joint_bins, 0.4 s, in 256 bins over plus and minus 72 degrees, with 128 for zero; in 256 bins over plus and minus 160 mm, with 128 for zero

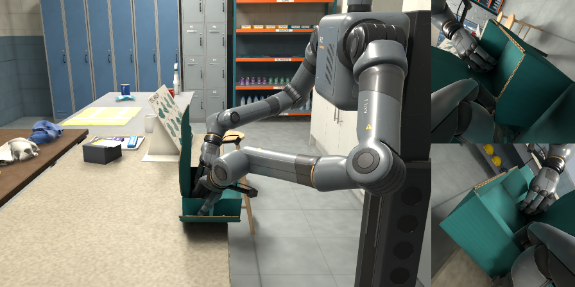R joints 9 43 -39 108 61 -50 -61, 479 -126 801, 30 1 -95, 1 100 1, 17, tips 17 32 122, 25 65 124, 6 65 124, -14 64 120. L joints 5 43 -43 112 43 -37 -50, 481 102 809, 46 -1 -89, -10 99 -6, 0, tips 17 -37 123, 24 -51 124, 6 -52 123, -13 -50 121. Torso joints 734. Base. Camera 408 1140 1325, 3 -96 -29, -100 -3 0

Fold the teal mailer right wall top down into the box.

128 128 128 128 128 128 128 1 129 132 126 128 125 127 128 126 127 128 126 128 128 128 128 128 128 128 128 0 128 128 128 128 128 128 128 128 128 128 128 128 128 128 128 128
